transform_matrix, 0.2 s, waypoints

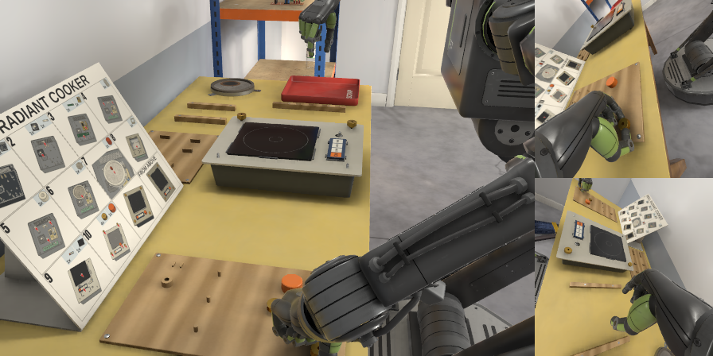R 379 -323 199, 0 0 -100, 54 84 0, 32, tips 15 14 125, 15 79 126, 6 44 75, -10 40 67, -22 39 60. L 296 511 1, 0 -1 -100, -41 91 -1, 8, tips 17 -29 106, 18 -61 108, 6 -44 73, -10 -40 65, -21 -39 59. Base. Camera 274 964 506, 17 -87 -47, -98 -19 0
right matrix: -0.844 0.536 0.005 0.379 0.536 0.844 -0.004 -0.323 -0.006 0.000 -1.000 0.199; gripper: 0.032; thumb: 0.015 0.014 0.125; index: 0.015 0.079 0.126; middle: 0.006 0.044 0.075; ring: -0.010 0.040 0.067; little: -0.022 0.039 0.060
left matrix: -0.912 -0.410 0.001 0.296 -0.410 0.912 -0.005 0.511 0.001 -0.006 -1.000 0.001; gripper: 0.008; thumb: 0.017 -0.029 0.106; index: 0.018 -0.061 0.108; middle: 0.006 -0.044 0.073; ring: -0.010 -0.040 0.065; little: -0.021 -0.039 0.059
base: 0.000 0.000 0.000

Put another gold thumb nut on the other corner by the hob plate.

right matrix: -0.844 0.536 0.004 0.379 0.536 0.844 -0.004 -0.323 -0.006 -0.001 -1.000 0.199; gripper: 0.031; thumb: 0.016 0.015 0.125; little: -0.021 0.039 0.060
left matrix: -0.912 -0.410 0.001 0.296 -0.410 0.912 -0.006 0.511 0.001 -0.006 -1.000 0.001; gripper: 0.000; thumb: 0.018 -0.034 0.104; index: 0.019 -0.056 0.106; middle: 0.006 -0.044 0.071; ring: -0.010 -0.040 0.063; little: -0.021 -0.039 0.056
